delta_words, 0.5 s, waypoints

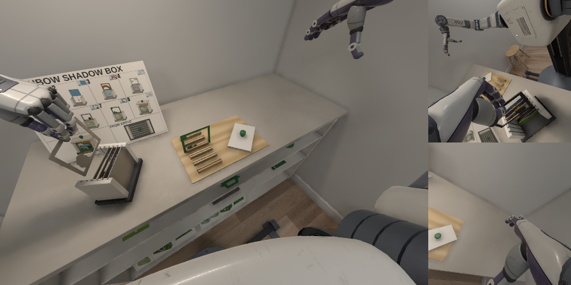R 311 125 452, 0 100 0, -26 0 97, 96, tips 15 -37 106, 21 130 107, 4 130 108, -12 131 104, -31 125 84. L -344 231 227, 8 100 5, -100 8 0, 0, tips 16 -41 122, 21 -54 124, 5 -53 122, -10 -40 65, -22 -39 59. Base. Camera 471, 0 75 67, 100 0 0

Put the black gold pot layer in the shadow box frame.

R right 0t500500500i500499500m500500500r500500500l500500500 L right 2 down 10 away 1 tipnear 3 tipleft 1t502491496i500505498m500504498r500500500l500500500 B500500500
